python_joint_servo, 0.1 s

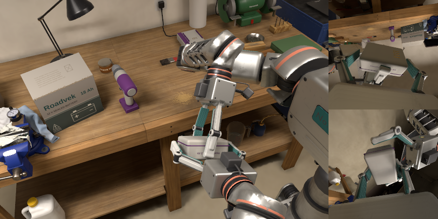R joints 84 44 -44 130 -127 103 -123, 472 -105 313, 49 57 -66, -9 79 61, 73. L joints 60 5 -31 107 -128 96 120, 470 -116 310, -1 -93 -36, 94 -13 30, 144. Torso joints 327. Camera 667 284 886, -18 -69 -70, -94 32 -7
right.servo_j([1.467, 0.764, -0.761, 2.269, -2.211, 1.800, -2.143])
right.gripper.move(0.073)
left.servo_j([1.042, 0.085, -0.540, 1.876, -2.232, 1.669, 2.101])
left.gripper.move(0.144)
torso.move(0.327)

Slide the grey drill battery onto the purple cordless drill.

right.servo_j([1.468, 0.763, -0.760, 2.269, -2.210, 1.801, -2.142])
right.gripper.move(0.064)
left.gripper.move(0.104)
